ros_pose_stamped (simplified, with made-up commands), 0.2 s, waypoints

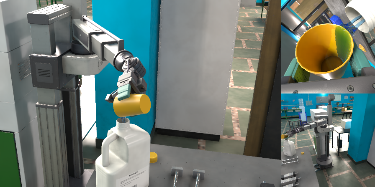R 463 -703 330, 15 -94 -29, 43 33 -84, 66. Base. Camera 684 -1627 773, -18 90 -39, 98 21 2
pose: {position: {x: 0.4627, y: -0.7031, z: 0.3302}, orientation: {x: 0.136, y: 0.792, z: -0.564, w: 0.191}}
gripper: {position: 0.0658}
base: {forward: 0.0000, left: 0.0000, turn_left: 0.000}

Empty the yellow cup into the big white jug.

pose: {position: {x: 0.4587, y: -0.7039, z: 0.3322}, orientation: {x: 0.182, y: 0.779, z: -0.555, w: 0.226}}
gripper: {position: 0.0633}
base: {forward: -0.0001, left: 0.0005, turn_left: 0.000}
